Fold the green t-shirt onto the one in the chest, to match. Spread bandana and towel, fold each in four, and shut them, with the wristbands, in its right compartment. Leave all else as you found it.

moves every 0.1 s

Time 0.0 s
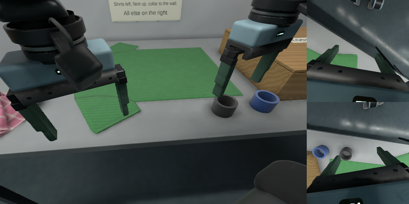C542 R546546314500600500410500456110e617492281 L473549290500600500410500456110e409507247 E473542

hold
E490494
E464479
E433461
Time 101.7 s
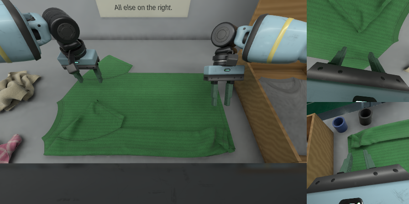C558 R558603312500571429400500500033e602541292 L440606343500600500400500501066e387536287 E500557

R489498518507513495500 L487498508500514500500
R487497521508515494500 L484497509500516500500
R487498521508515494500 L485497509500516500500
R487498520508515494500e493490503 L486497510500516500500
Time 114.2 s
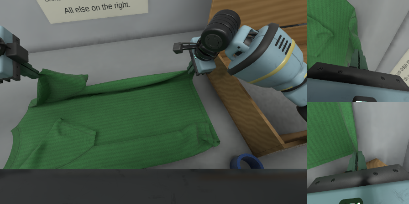C558 R537601350493594533480466592005e600567286 L414577323493594534480465592001e363553257 E500557

hold
hold
hold
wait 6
R501500500 L500500501
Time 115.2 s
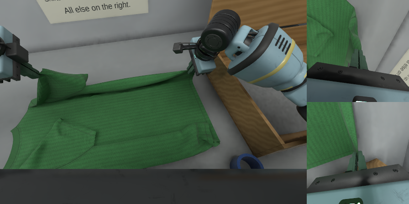C558 R537601350493594533480466592005e600567286 L414577323493594534480465592001e363553257 E500557

R502500501 L501500503 B499500501
R503500503 L502499505 B497500503
R504500504500501500500 L503499507 B495499504
R505500505 L504500509500501500500 B493499505
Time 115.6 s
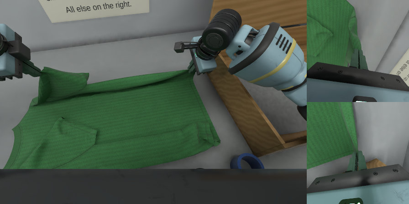C558 R538601351493594533480466592005e600567286 L414576325493594534480465592001e365554258 E500557

R506500507500502500500 L505500512500502500500 B491499507
R507500508 L506500515 B490498508
R508499509501502500500e503495500 L506500517501502500500 B489498509
R510500510501502500500 L508500519501502500500 B488498510
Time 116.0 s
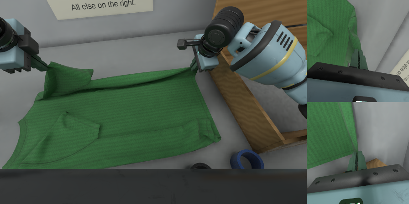C558 R541601354494594533482466592005e601566286 L417577331494594534482466592001e368555263 E500557

R511500510500502500500 L509499520500502500500 B486498511
R511499511500502500500 L509500522500503500500 B485498512
R512499512500503500500 L510500522 B485498513
R512500512500503500500 L511500523501502500500 B485498513
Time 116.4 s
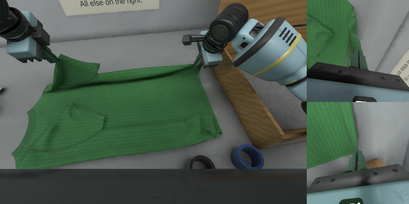C558 R547601360495594534486466593005e601565287 L421577341495594534486466593001e374556272 E500557

R512500512500503500500 L511500524501503500500 B484498513
R512500512501503500500 L511500523500503500500 B484498513
R512499511501502500500 L511499522500503500500 B485498513
R512500511500502500500 L511500522 B485498512
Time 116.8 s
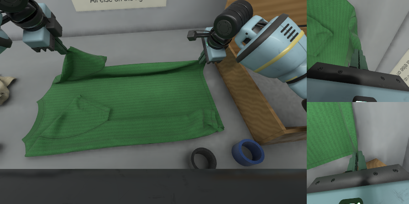C557 R552601365496594535490465593005e601564287 L426577351497594534490466594001e381556279 E500557

R512501511500503500500 L510500521501502500500 B485498511
R511500509 L510500519501503500500 B486498511
R510499508500502500500 L510500517 B488498510
R510500508500502500500 L509500516500501500500 B489498509
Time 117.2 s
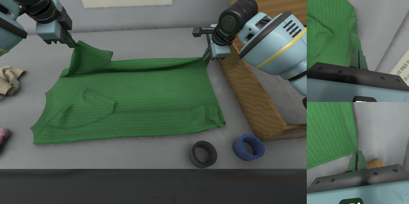C557 R557601369498594534493466594005e601564288 L431577360498594535493465594001e388555285 E500557

R508500508500502500500 L507500515500502501500 B490499508
R507500506 L506500512 B492499507
R505500504500501500500 L505500509501501500500 B494499506
R504500503 L504500507 B495499504
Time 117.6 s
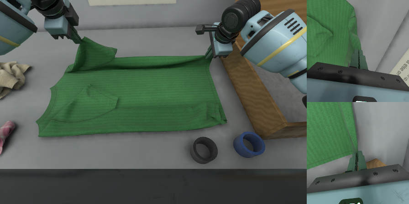C557 R560601371498594534495466594005e600563288 L434577365498594535495465594001e392554288 E500557

R503500502 L503500504 B497500502
L501500501
hold
R500501501
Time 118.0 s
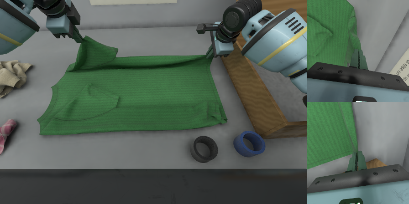C558 R561601372498594534495466594005e601563288 L435577366498594535495465594001e393554288 E500557

hold
hold
hold
hold
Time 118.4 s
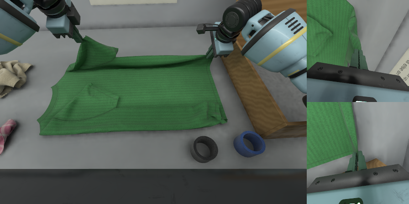C558 R561601372498594534495466594005e600563288 L435577366498594535495465594001e393554288 E500557

hold
hold
hold
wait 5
R500501500 L500501500
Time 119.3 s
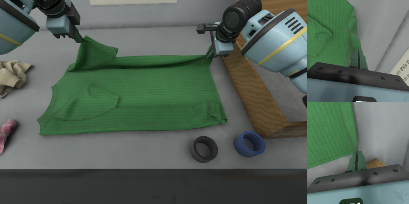C558 R561601372498594534495466594005e600563288 L435577366498594535495465594001e393554288 E500557

Re499498499 Le500498499
R500501500e499495498 L500501500e500495498
R500501500e498492497 L500501500e500493496
Re497491496 Le500492495
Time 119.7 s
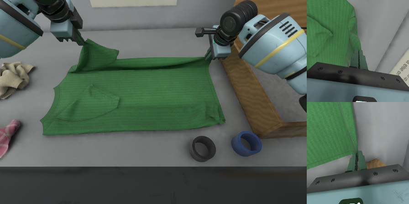C558 R561605373498594534495466594005e600564288 L435580367498594535495465594001e393556289 E500557

Re496488496 Le501489495
R499502500e495487496 L500502500e501488494
Re493486495 Le502486494
Re492484495 Le503485493
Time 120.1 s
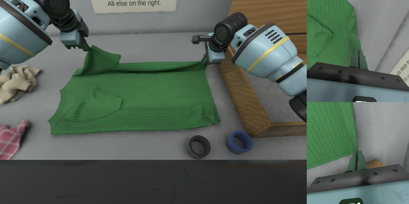C558 R561614377498594534495466594005e598568290 L435590371498594535495465594001e394559290 E500557

Re491483495 Le503485493
R500501500e490484495 Le504486493
Re490486496 L500500499e504487494
R500499500e491487496 Le504488495
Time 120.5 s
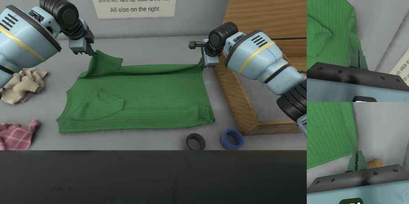C558 R561624383499594534495466594005e594571294 L435600377498594535495465594001e395563293 E500557

Re492490497 L500500500e504490496
R500498501 L500498501e503493498
Le501497499
hold
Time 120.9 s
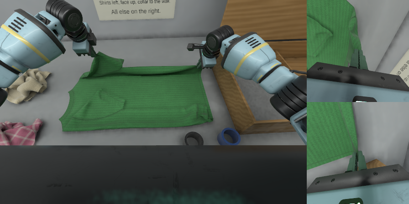C558 R561629385498594534495466594005e591572296 L435604380498594535495465594001e397564294 E500557

L500498500
hold
hold
hold
hold
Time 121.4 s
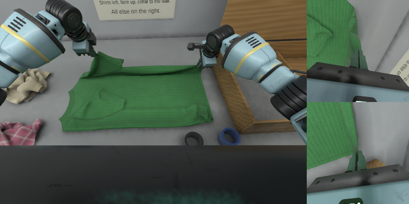C558 R561628385498594534495466594005e591571296 L435604379498594535495465594001e396564294 E500557

R499498496499500500500 L500498486
R499497491498500500500 L500498471501500500500
R500497489501500500500 L500500465503500500500
R500498489505500501500 L501504466505500501500
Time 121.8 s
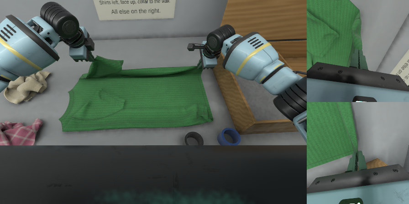C558 R561627383499594534495466594005e594572295 L435603370498593537495463593001e389566289 E500557

R501501489506500501500 L502507468506500501500
R501501490506500501500 L503509470506500500500
R500502490505500500500 L502511471506500500500
R500502491505500500500 L501513473505500500500
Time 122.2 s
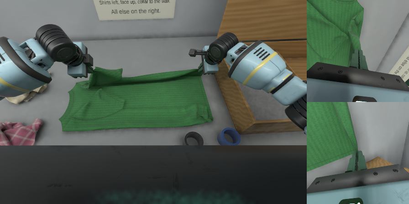C558 R561628378498591541496459591005e601575289 L435607358498589545495455589001e380570279 E500557

R500502495 L501508484503500500500
L501502495
hold
hold
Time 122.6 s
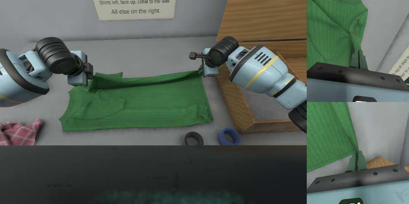C558 R561629377498590544495456590005e603576288 L436609352498588548495452588001e378572276 E500557

hold
R500503496502500500500 L500509490502501501500
R501506493504500501500 L501518481504501501500
R501508492504500501500 L501522477505500500500
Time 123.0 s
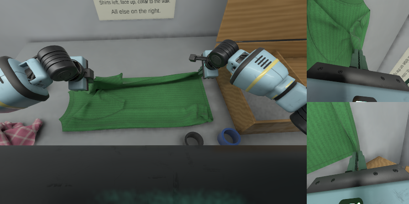C558 R561630375497588546496453588005e605578286 L436613348497586550496449586001e376573273 E500557

R500506493504500500500 L501521480505500500500
R500508494503500500500e506502493 L500524483504500500500
R500508495503500500500e505502494 L500526485503500500500
R500509496e504504495 L501527488
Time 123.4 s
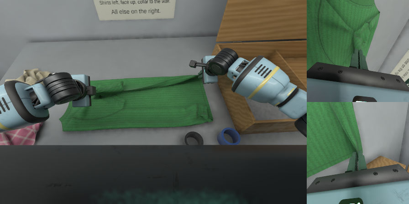C558 R561633373497586551496449586005e607579283 L436624340497583556496444583001e373577266 E500557

R500510497502500500500e502505496 L501526491502500501500
R500505499 L500516495
hold
hold
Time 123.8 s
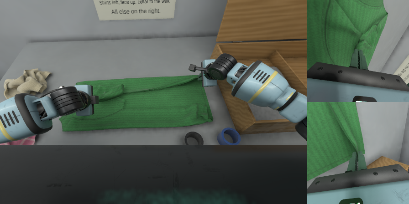C558 R561636372497585553496447585005e608581281 L436631337497582557496443582001e373580263 E500557

L500500500
hold
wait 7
R500501498 L500503497498500499500
R501503496 L501507494497500499500
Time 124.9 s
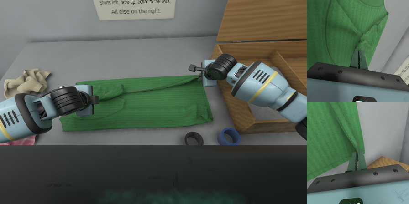C558 R561636371497585553496447585005e608581281 L436632337497583556496444583001e373580263 E500557

R501504494 L501509492497500500500
R500503494 L501509492496500500500
R500502494 L501508492496500499500
R501503495 L501508492496500499500
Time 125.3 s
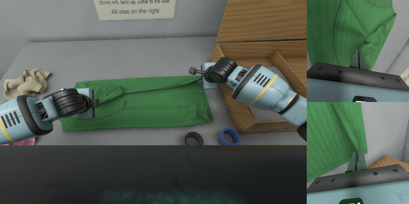C558 R561638369497585553495447585005e609582280 L437635333498586551496449586001e373581263 E500557

R501502497 L500505495
hold
hold
hold
R500500500500501500510 L500500500500500501514
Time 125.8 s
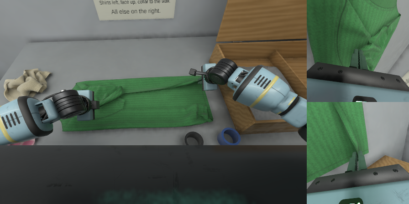C558 R561638368497585553496447585005e610582279 L437637332498587550495450587001e373581262 E500557

R500500498
R500500493499500500500 L501499495498500500500
R501500488498500500500 L501498490496500500500
R501499486498500500500 L500497488495500500500
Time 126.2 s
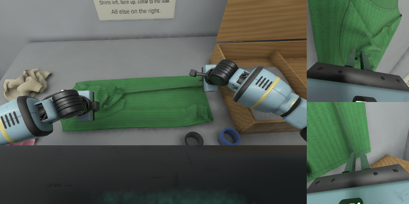C558 R561638365498586552496448586015e611582278 L437636330497588547496453588015e373581262 E500557

R501499486498500500500 L500497488494500499500e497494502
R501499486498500500500 L501498488494500499500e498494502
R501500486497500500500 L501498488494500500500
R501499486 L501497488494500500500
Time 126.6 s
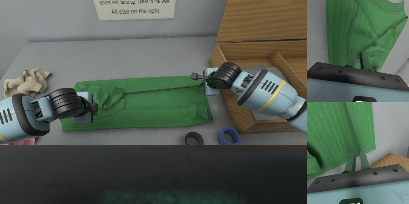C558 R562638359498587549496451587015e614582275 L437635325498592539496461592015e372579263 E500557

R500499486497500500523 L500497489494500500523
R496491490492500500500 L500492493492500499500
R491482493486500499500 L500487498490499499500
R488478494484499499500e487485522 L500484501489500499500
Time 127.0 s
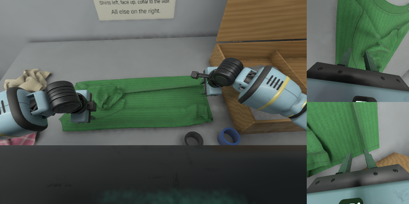C557 R560634354498592538496462592038e613580278 L437632322498596528495472596038e372577265 E500557

R489477494484499499500e486484522 L500483501488500499500
R489476494484500498500 L501483500488500500500
R489477493483500498500 L501483500488500500500
R489477493484500499500 L500482500489500499500
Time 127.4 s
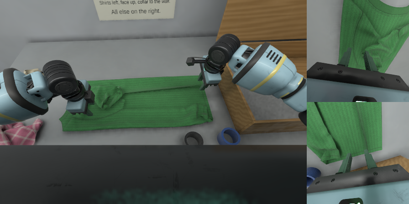C558 R555624352499599514496486599038e606574287 L437624322499599510495490599038e375574271 E500557

R489478494485500499500 L500483500489500499500
R493486496491500499500 L500490500
R498495499497500500500 L501497500498500500500
hold
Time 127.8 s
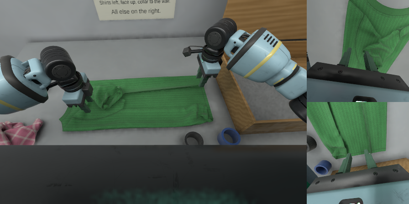C558 R552617350500600500496500600038e601570292 L437620322500600500495500600038e377573274 E500557

hold
hold
hold
L499501500
hold
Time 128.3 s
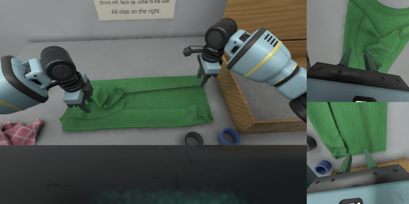C558 R552617350500600500496500600038e601570292 L437620322500600500495500600038e377573274 E500557

hold
hold
L500501505500493500500
L500502510500485500500
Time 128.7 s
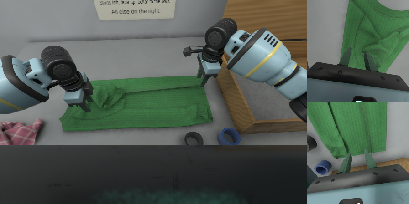C558 R552617350500600500496500600038e601571292 L437620323500600500491500600038e377573274 E500557

L500503511500482500500
L500503511500483500500
L500502511500483500500
L499502511500483500500
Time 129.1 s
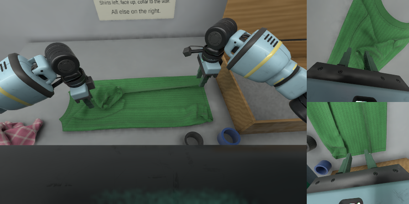C558 R552617350500600500496500600038e601571292 L437621328500600499462500592038e380575276 E500557

L499503511501483500500
L500503511501483500500
L500502511500483500500
L500502511500483500500
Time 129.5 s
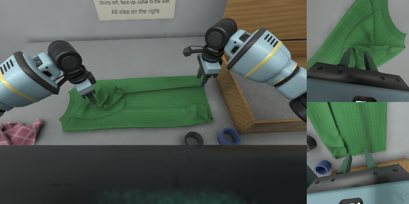C558 R552617350500600500496500600038e601571292 L437622333500600500439500580038e382576278 E500557

L500502511500483500500
L499502511500483500500
L500502511500483500500
L500502511501483500500
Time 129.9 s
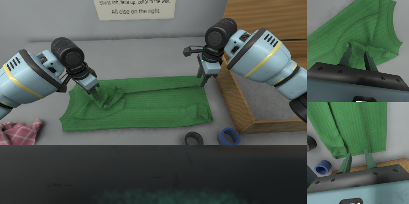C558 R552617350500600500496500600038e601571292 L437623337500600499423501564038e385578280 E500557

L499502511501483500500
L500503511500483500500
L500503511500483500500e506499506
L500502511500483500500
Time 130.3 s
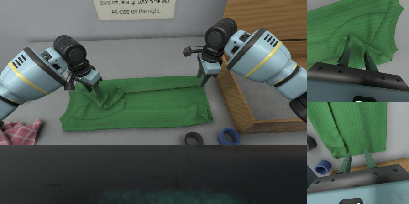C558 R552617350500600500496500600038e601571292 L437624342500600500409500541038e388578282 E500557

L499502510500484500500
L499503510500484500500
L500502511501483500500
L500502511501483500500
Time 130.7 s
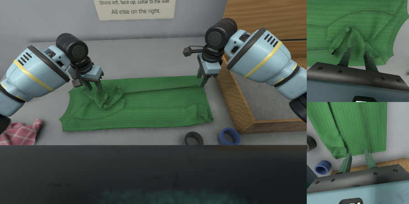C558 R552617350500600500496500600038e601571292 L437625347501600500401501513038e392579284 E500557

L500502511500483500500
L500503511500483500500
L500503511500483501500
L499502511500483500500
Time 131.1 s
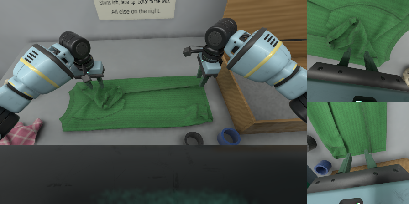C558 R552617350500600500496500600038e601571292 L437627352500600499401500487038e396580286 E500557

L499502511501483500500
L500503510501484500500
L501510506500491500500
L500516503500497500500
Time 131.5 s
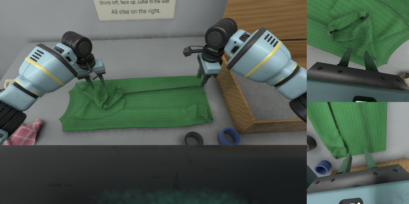C558 R552617350500600500496500600038e601570292 L437630356500600500405500469038e399581288 E500557

L500520500
L500520499
L499521499
L500519499
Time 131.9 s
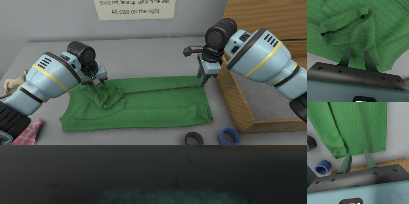C558 R552617350500600500496500600038e601571292 L437639355500600500405500469038e400584287 E500557

L503512493
L506504487
L506499485
L506500485
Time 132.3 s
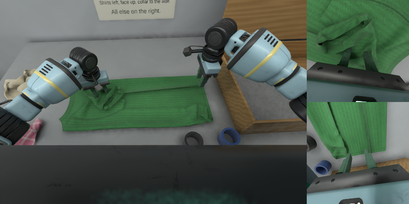C558 R552617350499600500496500600038e601571292 L439640351500600500405500469038e399587284 E500557

L506500485e492502494
L506500484
L506500484
L507500484
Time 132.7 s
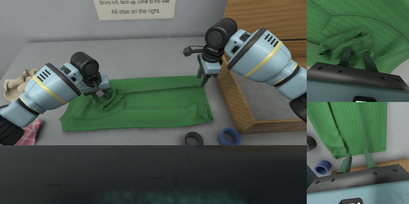C558 R552617350500600500496500600038e601570292 L442640343500600500405500469038e396588281 E500557

L507500485
L506500485
L506500485
L507500484
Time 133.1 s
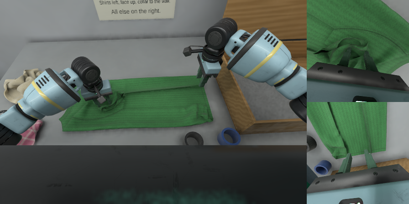C558 R552617350500600500496500600038e601570292 L444640336501600500405501469038e394590278 E500557

L507500484
L506500485
L506500485
L506500484
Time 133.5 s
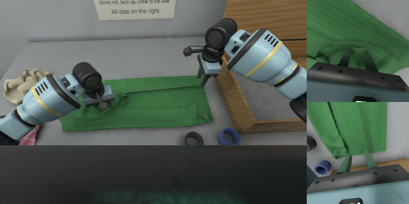C558 R552617350500600500496500600038e601570292 L447640329501600500405501469038e392591275 E500557

L507500484
L507501484
L506500485
L506497485
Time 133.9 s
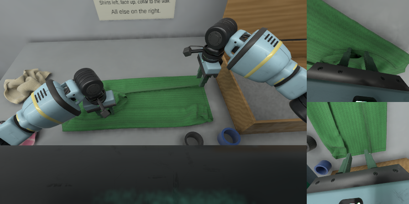C558 R552617350500600500496500600038e601570292 L450640322501600500405501469038e391593272 E500557

L507483488500502500500
L507467491500505500500e494484511
L506459493500506500500e489469519
L505461493499505500500e489465520
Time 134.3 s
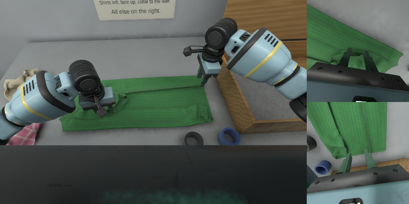C558 R552617350500600500496500600038e601570292 L452626318500600501403500476038e388587276 E500557

L503476495499503500500e494477513
hold
hold
hold
hold
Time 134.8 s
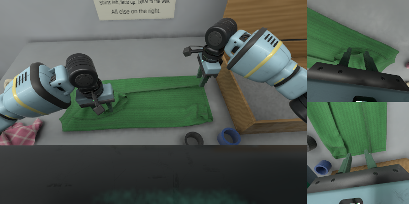C558 R552617350500600500496500600038e601570292 L453622317500600500403500477038e387581279 E500557

hold
L501499500
hold
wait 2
R496499493500492500508 L502498508500500500508
